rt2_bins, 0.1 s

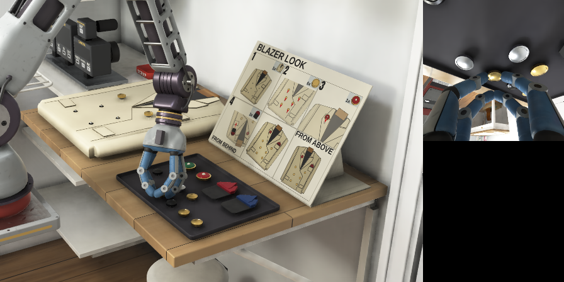R 631 -83 27, -35 -29 -89, 64 -77 0, 19, tips 18 -15 146, 18 20 146, -18 5 145, -18 -5 145. Camera -33 -1248 744, 52 75 -40, 83 -56 3

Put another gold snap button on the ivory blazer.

0 128 128 134 128 128 128 246 128 128 128 128 128 128 128 128 128 128 128 128
